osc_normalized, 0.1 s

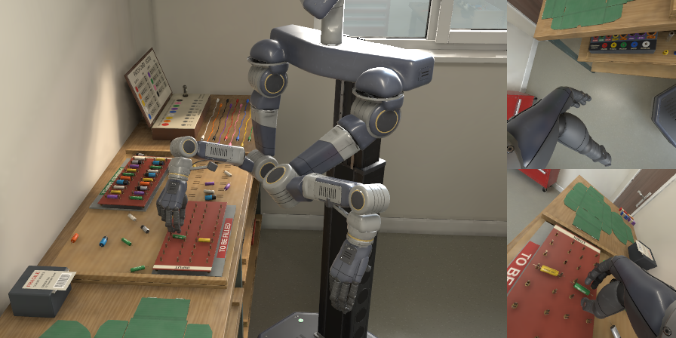R 456 -196 75, 0 0 -100, 84 54 0, 23, tips 15 27 125, 24 65 126, 6 65 125, -9 40 66, -21 39 59. L 342 380 134, -42 0 -91, -91 0 42, 96, tips 15 12 123, 21 -106 124, 4 -106 125, -13 -107 122, -28 -104 102. Base. Camera 1194 1031 965, -58 -68 -44, -76 65 -1

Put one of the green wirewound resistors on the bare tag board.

[0.008, 0.016, -0.006, 0.000, 0.001, 0.006, 0.60, 0.000, 0.008, 0.000, 0.000, 0.000, 0.000, 0.000, 0.000, 0.000, 0.000, 0.000, 0.000, 0.000, 0.000, 0.000, 0.000, 0.000, 0.000, 0.000, 0.000, 0.000, -1.00, 0.000, 0.000, 0.000, 0.000, 0.000, 0.000, 0.000, 0.000, 0.000, 0.000, 0.000, 0.000, 0.000, 0.000, 0.000, 0.000, 0.000, 0.000]
